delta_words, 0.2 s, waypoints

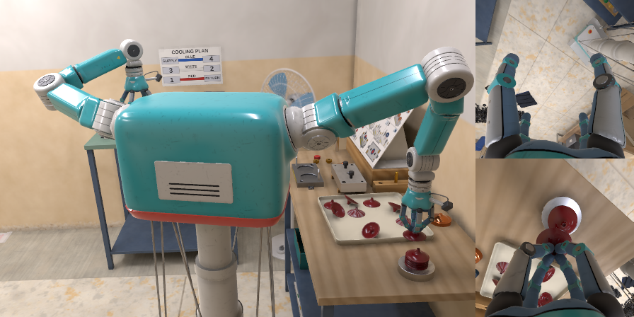R 480 671 1095, 0 100 0, -98 0 21, 6, tips 0 -11 122, 10 0 121, 0 9 121, -10 0 121. L -370 399 1514, 0 100 0, 98 0 -21, 126, tips 0 73 123, 73 0 123, 0 -73 123, -73 0 123. Base. Camera 796, -2 37 93, 100 5 0

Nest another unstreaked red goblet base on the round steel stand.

R right 1 down 8 near 33 tipaway 0 close 6t500503498i495500498m500497498r505500498 L away 1 tipaway 0 B500500501
